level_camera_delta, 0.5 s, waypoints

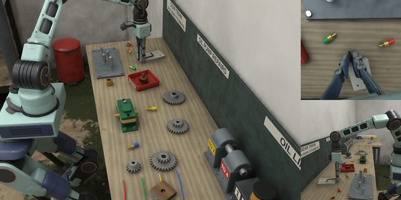R -48 783 1420, 0 100 1, -47 -1 89, 14. Base. Camera 814, 0 60 80, 100 0 0

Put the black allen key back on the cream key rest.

R500500500500500500486 B500500500
